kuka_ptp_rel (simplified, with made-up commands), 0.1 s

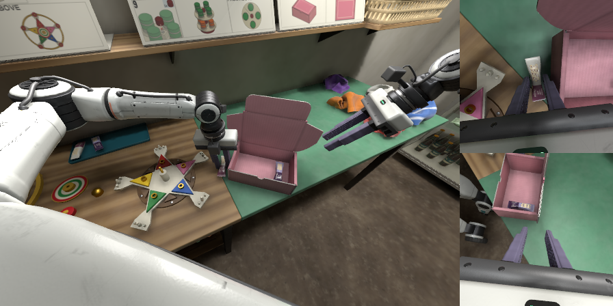R joints 97 37 -99 64 -53 78 -69, 574 -163 942, -4 51 -86, 100 4 -2, 40. L joints 85 43 -96 105 82 -75 74, 467 159 815, 9 -9 -99, 19 -98 10, 29. Torso joints 314. Base. Head 18 49. Camera 144 25 1280, 63 21 -75, 32 -95 0

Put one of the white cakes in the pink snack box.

R: PTP_REL {A1 0.02, A2 0.05, A3 0.00, A4 0.08, A5 -0.01, A6 -0.01, A7 0.03}
L: PTP_REL {A1 0.02, A2 0.01, A3 0.00, A4 0.05, A5 -0.01, A6 -0.01, A7 0.04}
L: GRIP(13.5)
